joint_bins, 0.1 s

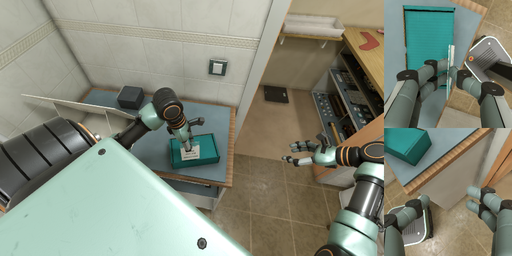R joints 31 -2 72 43 -98 21, 584 -63 184, 3 69 -72, 98 -16 -12, 52, tips 0 -35 145, 12 34 146, -12 34 146. L joints -8 32 135 41 -106 73, 370 261 201, 18 -17 -97, -69 -72 0, 0, tips 0 9 145, 12 -5 146, -12 -4 146. Torso joints 858. Base. Head 38 54. Camera 111 46 770, 46 36 -81, 61 -79 0

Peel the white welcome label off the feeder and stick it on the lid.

128 128 128 128 128 128 106 128 128 128 128 128 128 128 128 128 128 127 126 127 129 128 0 128 128 128 128 128 128 128 128 128 128 128 128 128 128 128
